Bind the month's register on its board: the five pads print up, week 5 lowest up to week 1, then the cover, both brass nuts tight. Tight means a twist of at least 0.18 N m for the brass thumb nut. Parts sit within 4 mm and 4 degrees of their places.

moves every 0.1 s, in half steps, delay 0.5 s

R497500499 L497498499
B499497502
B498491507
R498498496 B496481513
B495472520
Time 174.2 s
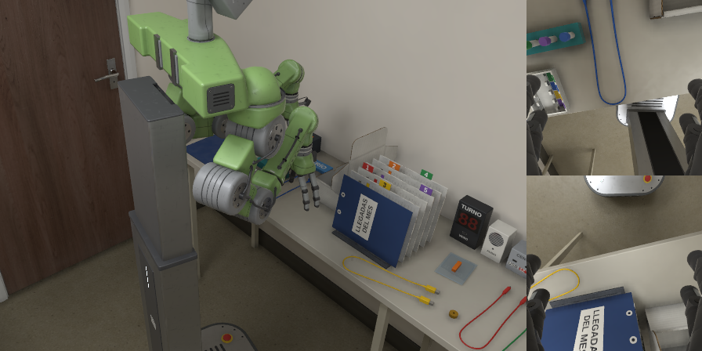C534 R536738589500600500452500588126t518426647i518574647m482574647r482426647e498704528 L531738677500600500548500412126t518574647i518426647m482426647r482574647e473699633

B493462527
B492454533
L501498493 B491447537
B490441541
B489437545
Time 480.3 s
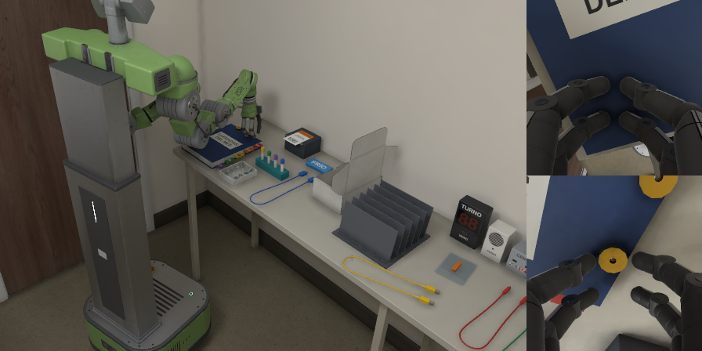C534 R499787773510599497536500593031t518477646i518524646m482524646r482477646e462730705 L441788757512599505538500407008t518512647i518488647m482489646r482513646e370746715

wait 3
Lm500488504
R501502502
hold
hold
Lr500512505
hold
Rt500502500i500498500m500498500r500502500
Rt500505500i500495500m500495500r500504500
hold
R500500500t500505500i500495500m500495500r500504500
Rt500499500i500495500m500495500r500504500
Ri500500501r500504500
Ri500501500m500495501r500504501 Lr500513504
Ri500500499m500495500r500504500
Rm500495500r500505500
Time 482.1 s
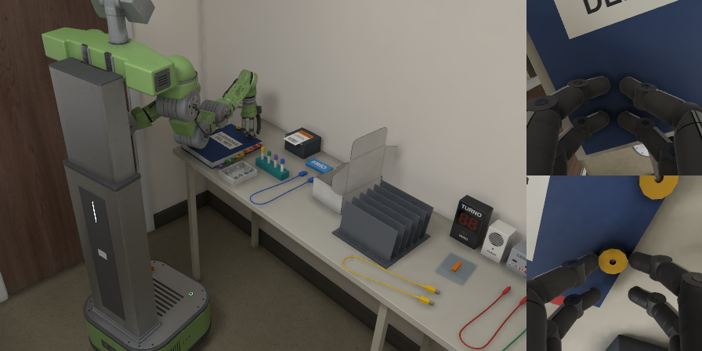C534 R499788773510599497536500593023t518480647i518520646m482520646r482480646e462730705 L441788757512599505538500407008t518512647i518488647m482488647r482511647e370746715

Rm500494500r500505500
Rm500495500r500505500
Rm500494500r500505500
Rm500495500r500505500
Rr500505500
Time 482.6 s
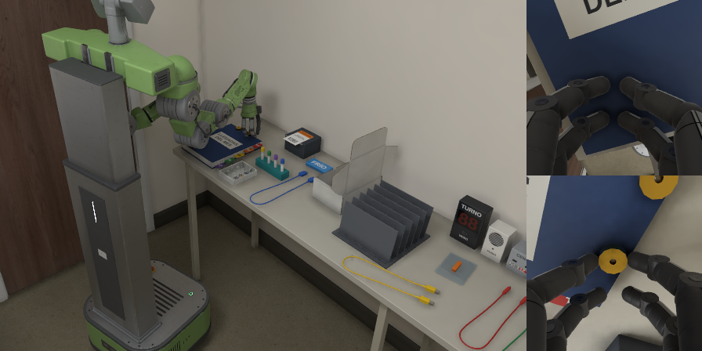C534 R499788773510599497536499593024t518479647i518520647m482514647r482485647e462730705 L441788757512599505538500407008t518512647i518488647m482488646r482512646e370746714

Rt500511496i500485495m500486492r500514493 Lr500513505
Rt500522491i500471487m500472482r500528483
Rt500528486i500461478m500463472r500536473
Ri500463478
R502500499m500464474r500535475 Lm500487505
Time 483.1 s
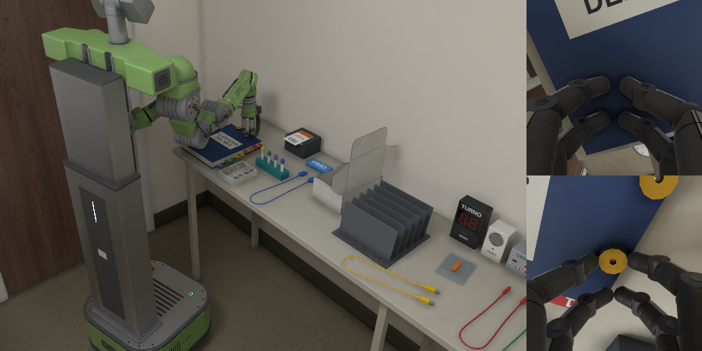C534 R499788773510599497536500593024t518479647i518519646m482507647r482492647e462730705 L441788757512599505538500407008t518512647i518488647m482488646r482512646e370746715

R502500499500504500500t501526487
R499500498500508500500
R499500498500520500500
R498500496500530500500
R497500495500538500500
R497500495500538500500
R498500496500524500500
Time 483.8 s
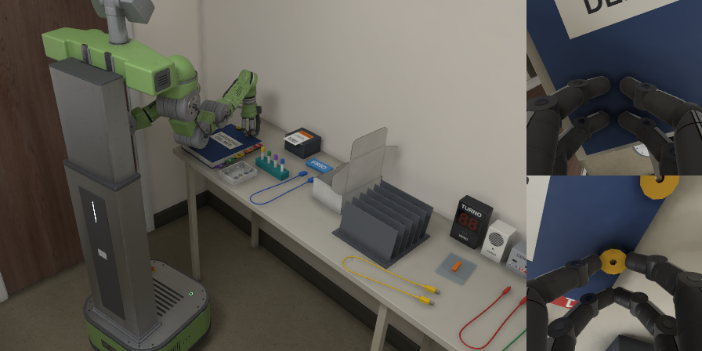C534 R499788773510599497537500593018t518483646i518517646m482504646r482495645e462730705 L441788757512599505538500407008t518512647i518488647m482488646r482512646e370746714

R495500503500510500500
hold
Lm500487505r500513506
R495500504501500502500t500519491i500471486m500472482r500527483
Rt500507497i500489496m500489495r500510495
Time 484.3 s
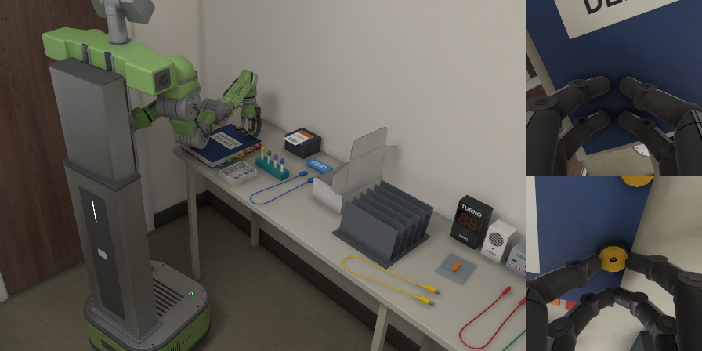C534 R499788772509599494561499579017t518484645i518516645m482504646r482495645e463728705 L441788757512599505538500407008t518512647i518488647m482488646r482512646e370746714

Rt500499500i500501500m500501500r500499500 Lr500514505
Rt500499500m500501500r500499500
R495500504t500499500i500501500m500502500r500499500 Lr500515505
Rt500499500i500501500m500502500r500499500
R497500504500498500500t501495500i500505500m500506500r500494500
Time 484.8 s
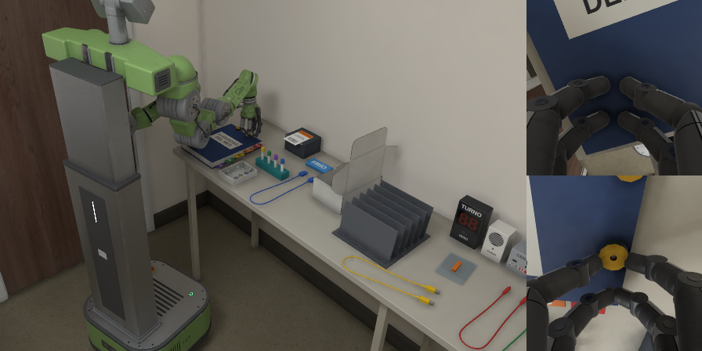C534 R499788771509599494562500578017t518484645i518516645m482504646r482495646e463728705 L441788757512599505538500407008t518512647i518488647m482487647r482511647e370746714

R499502503500494500500t501492500i500508500m500514500r500486500
R502502504500486500500t501492500i500508500m500515500r500486500 Lr500515505
R504502503500474500500t500497500i500503500
R504500505500464500500t500502500i500499500 Lr500516505
R504500505500464500500t500504500i500496500
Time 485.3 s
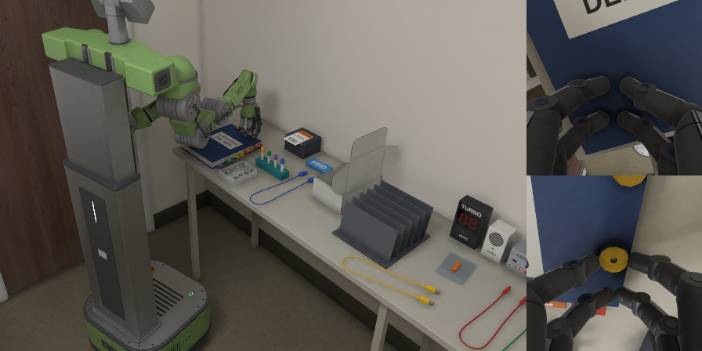C534 R498788772508599494562500578024t517480646i518520646m482508646r482492646e462728705 L441788757512599505538500407008t518512647i518488647m482488647r482511647e370746714

R503500505498472501500r500499500 Lm500488504r500516504
R502500504500484500500
hold
R500502500
Lm500487505r500515505
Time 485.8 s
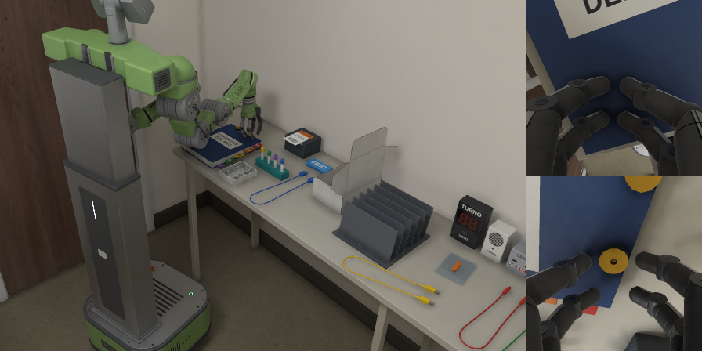C534 R498788773509599496548499588037t518473646i518526646m482522646r482478646e462729705 L441788757512599505538500407008t518512647i518488647m482488647r482511647e370746715

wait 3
Lm500486505
hold
hold
Rt500504500i500496500m500496500r500504500
hold
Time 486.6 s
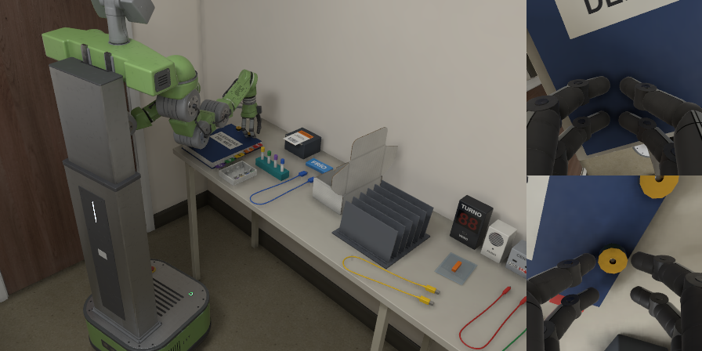C534 R499788773510599497536499593031t518476646i518523646m482523646r482477646e462730705 L441788757512599505538500407008t518512647i518488647m482488646r482513646e370746715

Rm500496500r500504500 Lr500514506
R498500501t500504500i500496500m500496500r500504500
Rm500496500r500504500 Lm500485506
Rt500499500i500496500m500496500r500504500
Rt500498500i500501500m500496500r500504500 Lm500486505
Rm500496500r500504500
Rm500496500r500504500 Lr500515505
Rm500495500r500504500
Rm500495500r500504500 Lr500516505
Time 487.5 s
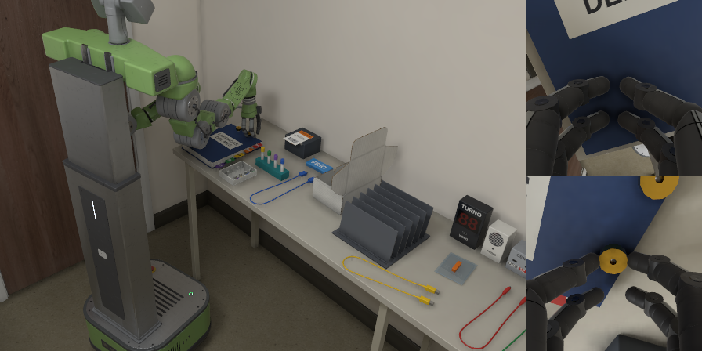C534 R499788773510599497536499593022t518481646i518519647m482517646r482483646e462730705 L441788757512599505538500407008t518512647i518488647m482488647r482512647e370746715

Rm500495500r500504500
Rm500495500r500504500
Rm500495500r500504500
Rr500504500
Rt500510497i500486495m500487493r500513494
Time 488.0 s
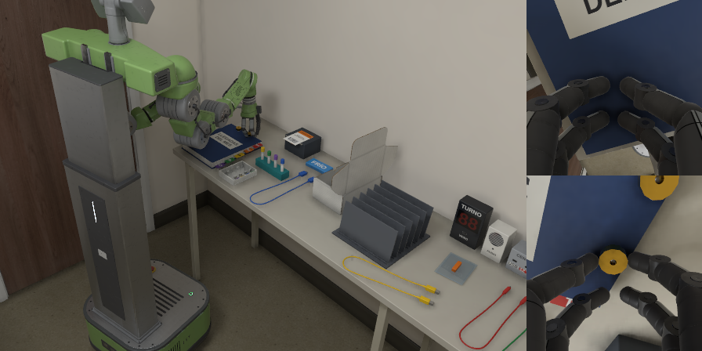C534 R498788773510599497536499593025t518479646i518520646m482511646r482489646e462730705 L441788757512599505538500407008t518512647i518488647m482488647r482512647e370746715

Rt500502500i500498500m500498499r500503499
Ri500498500m500496499r500504499
Rt500511496i500483494m500482491r500518491
Rt500522490i500469484m500468479r500532480
Rt500527486i500463478m500462472r500537472 Lm500485504
Rt500525487m500463473r500536473
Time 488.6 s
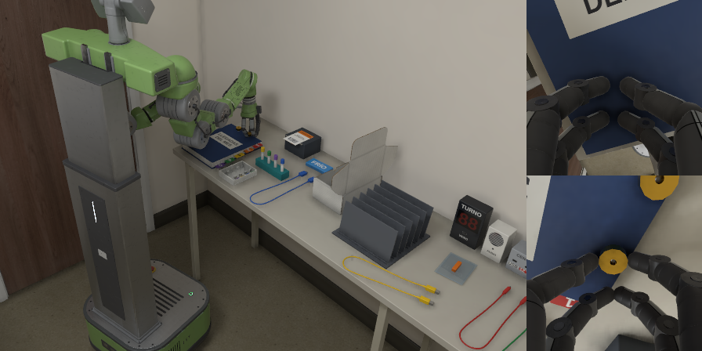C534 R498788773510599497536499593021t518481646i518518646m482505646r482494646e462730705 L441788757512599505538500407008t518512647i518488647m482488647r482512647e370746715

Rt500526487i500464479m500463473r500537473 Lr500516504
hold
Lr500517505
R500500500500504500500
R499500498500514500500 Lm500485505
R498500496500526500500
R498500496500536500500
R498500496500540500500
R498500496498532501500
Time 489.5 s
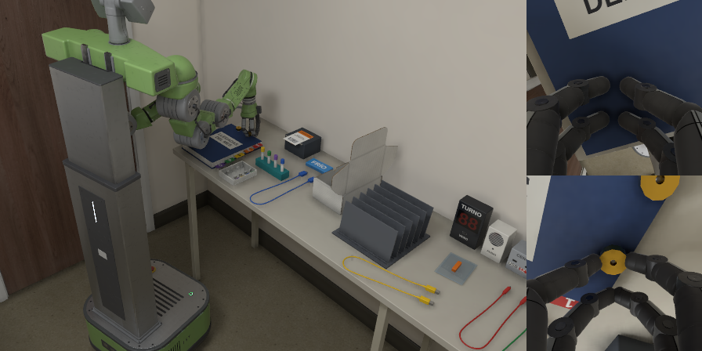C534 R498788773510599497536499593018t518483645i518517645m482504646r482495646e462730705 L441788757512599505538500407008t518512647i518488647m482488646r482512646e370746714

Lm500485506
R505500496500506500500
hold
Lr500516506
hold
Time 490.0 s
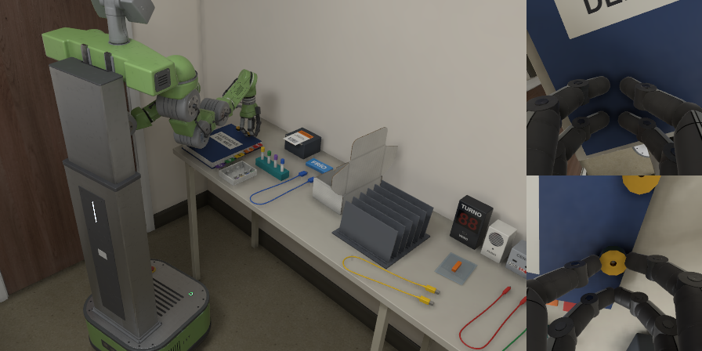C534 R497788773509599495558499581018t517483645i518516645m482504646r482495646e462727706 L441788757513599505538500407008t518512647i518488647m482488646r482512646e370746714

Rt500513495i500480492m500479489r500520489 Lm500483506
Rt500499500i500499500m500499500r500501500
Ri500501500m500501500r500499500 Lr500516505
Rt500499500i500501500m500501500r500499500 Lm500483505
Rt500499499i500501499m500501499r500499499 Lr500516505
Rt500498499i500501499m500502499r500498499
R503500501500496500500t500492501i500506500m500511500r500489500 Lm500483505
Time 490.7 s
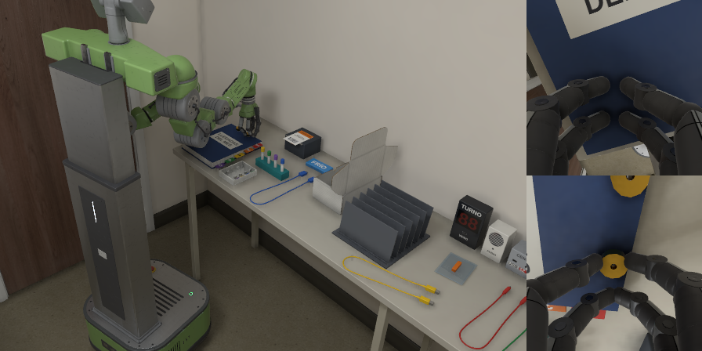C534 R497788773508600494562500579017t518483645i518516646m482505646r482495646e462727706 L441788757513599505538500407008t518512647i518488647m482489647r482513647e370746715

R503500501500490500500t500490501i500508500m500516500r500485500
R502500504500478500500t500494501i500506500 Lm500483505
R503502505500462500500t500500501i500501500
R503502505500454500500t500504500i500497500 Lm500482505
R503502505500458500500t500504500
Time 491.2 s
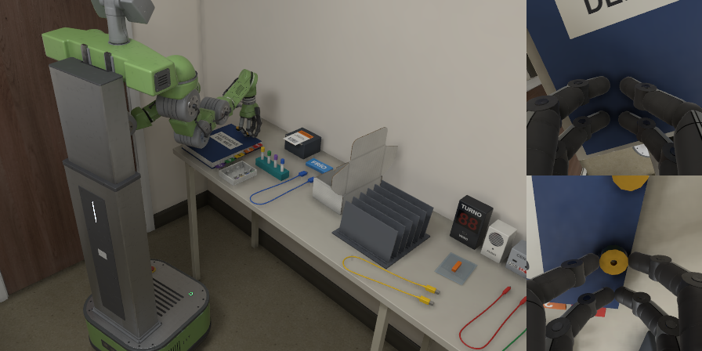C534 R498788772508599494562500579025t518479645i518521646m482508646r482492646e462727705 L441788757512599505538500407008t518512647i518488647m482488647r482512647e371746715

R502500504500472500500t500503500i500498501
hold
R501502502
R501502502500500500500
hold
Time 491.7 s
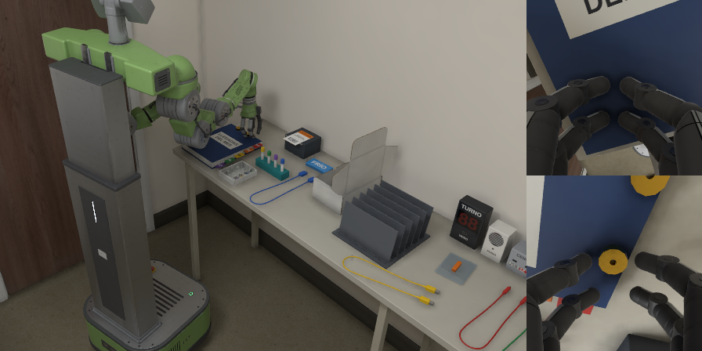C534 R498788773509599496542499591036t518474647i518526646m482523646r482477646e462729705 L441788757512599505538500407008t518512647i518488647m482488647r482512647e371746715

R500502500
hold
Re500510504
R501502502
hold
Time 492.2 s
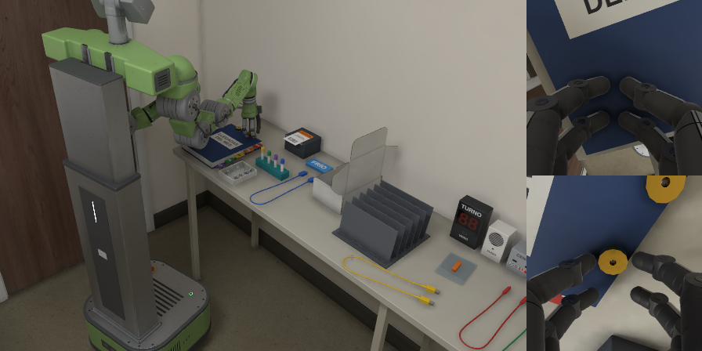C534 R499788774510599498530499595031t518477647i518524647m482523646r482477646e462730705 L441788757512599505538500407008t518512647i518488647m482488647r482512647e370746715

hold
hold
Rt500505500i500494500m500496500r500504500 Lm500482505
R499500498
Rt500505500i500494500m500496501
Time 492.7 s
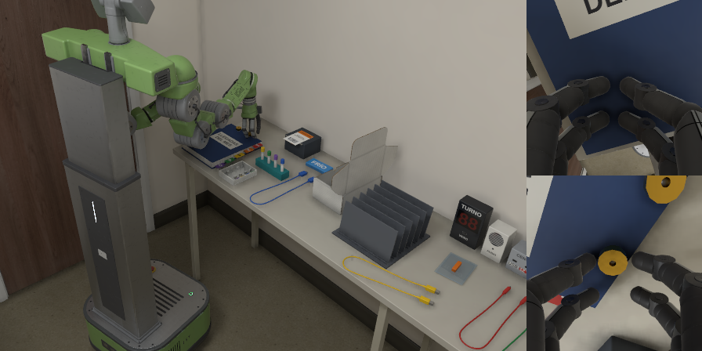C534 R499788774510599498530499595031t518477647i518524647m482523646r482477646e462730705 L441788757512599505538500407008t518512647i518488647m482488647r482512647e370746715

Rt500501500i500499500m500496501r500504501
Rm500495500r500504500
Rm500494499r500504500
Rm500494500r500505500
Rm500494500r500505500
Rm500495500r500505500
Rm500494500r500505500
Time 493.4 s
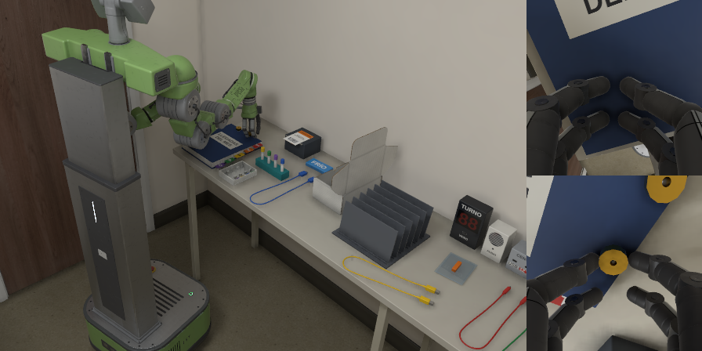C534 R499788774510599498530499595024t518480647i518521648m482519647r482482647e462730705 L441788757512599505538500407008t518512647i518488647m482488646r482512646e370746715

Rm500494500r500505500
Rm500494500r500505500
Rr500505500
Rt500505498i500492497m500494497r500505497 Lr500517506
Rt500514495i500480492m500483490r500517491
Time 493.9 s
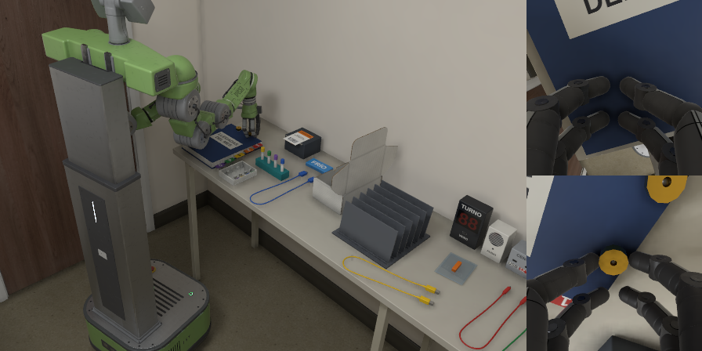C534 R499788774510599498530499595025t518480647i518521647m482510647r482488647e462730705 L441788757512599505538500407008t518512647i518488647m482488646r482512646e370746715

Rt500523489i500467483m500471480r500529481
Rt500524488i500466482m500468478r500531479 Lm500482505
Rt500523489m500470479
Rt500524488i500465481m500468477r500532478 Lr500518505
Rt500526487i500462479m500465475r500535476
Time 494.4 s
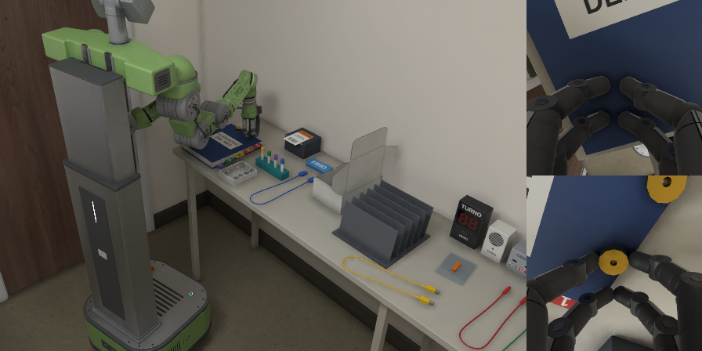C534 R499788773510599498530499595021t518482646i518519647m482505647r482493647e462730705 L441788757512599505538500407008t518512647i518488647m482488646r482512647e370746714

hold
hold
hold
Lr500518505
R500500500500502500500
R500500500500504500500
R500498500500510500500 Lr500519506
R501498497500520500500
R501500497500520500500
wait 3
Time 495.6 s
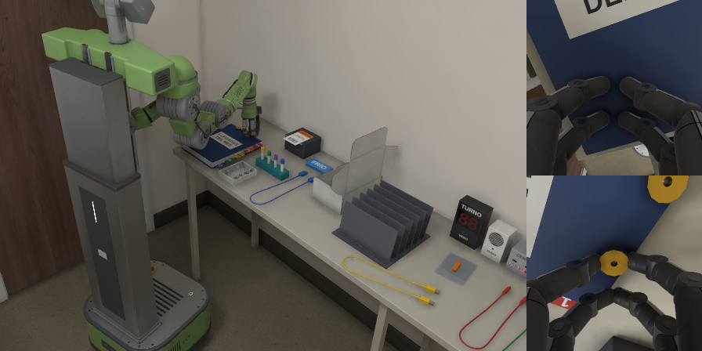C534 R499788773510599497531499595017t518484646i518517646m482504645r482494645e462730705 L441788757512599505538500407008t518512647i518488647m482488646r482512646e370746714

R500500500500510500500
R499500498500516500500
R499500498500514500500 Lm500482506
hold
hold
